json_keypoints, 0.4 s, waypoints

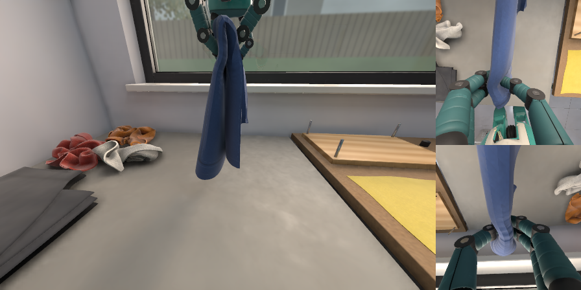R 610 -103 1097, 17 -4 -98, 26 97 0, 4, tips 0 -18 145, 12 2 146, -12 4 147. L 438 -73 1111, 23 -5 -97, -25 -97 -1, 0, tips 0 -6 142, 12 -24 146, -12 -24 146. Base. Head -9 26. Camera 199 -14 1070, 89 -14 -44, -15 -99 0
{"right": {"points": [588.7, -98.1, 1214.6, 606.6, -114.9, 1096.6, 612.7, -92.0, 1096.6], "thumb": [0.0, -17.8, 145.5], "index": [11.5, 2.4, 146.0], "middle": [-11.5, 3.6, 147.0]}, "left": {"points": [410.4, -66.8, 1227.7, 435.7, -83.2, 1111.1, 440.7, -63.5, 1111.2], "thumb": [0.0, -6.4, 141.9], "index": [11.5, -23.8, 145.8], "middle": [-11.5, -23.7, 145.6]}, "base": [0.0, 0.0, 0.000], "head": [-0.151, 0.451]}

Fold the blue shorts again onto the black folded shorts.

{"right": {"points": [587.3, -98.5, 1216.0, 607.0, -113.3, 1098.2, 612.2, -94.0, 1098.3], "thumb": [0.0, 15.4, 126.6], "index": [11.5, -20.8, 131.7], "middle": [-11.5, -21.6, 131.7]}, "left": {"points": [409.1, -66.9, 1228.8, 435.3, -83.9, 1112.5, 440.4, -64.5, 1112.6], "thumb": [0.0, -26.6, 125.5], "index": [11.5, -4.5, 138.4], "middle": [-11.5, -3.4, 138.0]}, "head": [-0.153, 0.451]}
